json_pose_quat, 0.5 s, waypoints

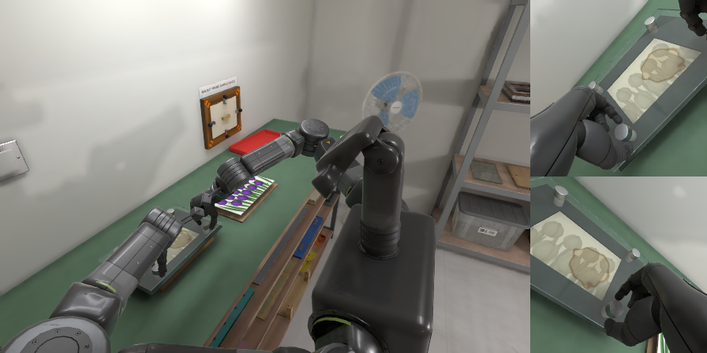R 534 -96 77, 0 0 -100, 100 3 0, 19, tips 15 24 124, 15 70 126, 6 44 73, -10 40 66, -21 39 59. L 532 104 78, 0 1 -100, -97 24 1, 18, tips 15 -23 124, 15 -70 125, 7 -43 73, -10 -40 65, -22 -40 58. Base. Camera 45 434 652, 41 -77 -50, -88 -47 1
{"right": {"position": [0.534, -0.096, 0.077], "rotation": [0.003, -0.696, -0.718, 0.000], "gripper": 0.019, "thumb": [0.015, 0.024, 0.124], "index": [0.015, 0.070, 0.126], "middle": [0.006, 0.044, 0.073], "ring": [-0.010, 0.040, 0.066], "little": [-0.021, 0.039, 0.059]}, "left": {"position": [0.532, 0.104, 0.078], "rotation": [0.001, -0.617, 0.787, 0.005], "gripper": 0.018, "thumb": [0.015, -0.023, 0.124], "index": [0.015, -0.070, 0.125], "middle": [0.007, -0.043, 0.073], "ring": [-0.010, -0.040, 0.065], "little": [-0.022, -0.040, 0.058]}, "base": [0.000, 0.000, 0.000]}

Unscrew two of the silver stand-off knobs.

{"right": {"position": [0.534, -0.096, 0.078], "rotation": [0.002, -0.931, -0.365, -0.001], "index": [0.015, 0.069, 0.126], "middle": [0.006, 0.043, 0.074], "little": [-0.021, 0.039, 0.060]}, "left": {"position": [0.533, 0.104, 0.077], "rotation": [-0.001, -0.239, 0.971, 0.003], "gripper": 0.019, "middle": [0.007, -0.043, 0.074], "ring": [-0.010, -0.041, 0.066], "little": [-0.021, -0.040, 0.059]}}
